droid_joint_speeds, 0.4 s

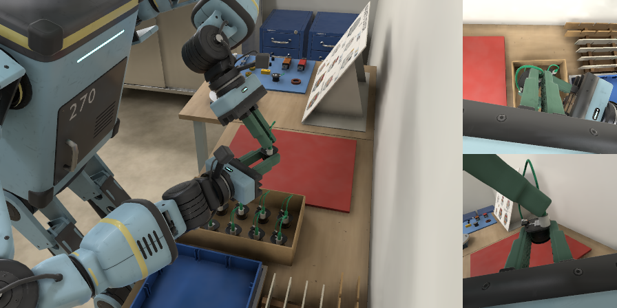R joints 72 45 -76 113 119 7 118, 505 -21 181, 50 87 -1, 87 -50 2, 25. L joints 131 13 -106 112 60 -70 94, 504 -29 226, 62 -16 -77, -25 -97 0, 6. Torso joints 441. Base. Camera 644 -654 667, -26 76 -60, 95 30 -4

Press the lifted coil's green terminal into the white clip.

[-0.01, 0.00, 0.01, 0.00, 0.00, 0.00, 0.00, 1.00, 0.04, 0.01, 0.05, -0.01, 0.07, -0.02, -0.05, 1.00, 0.001, 0.000, 0.000, 0.000]
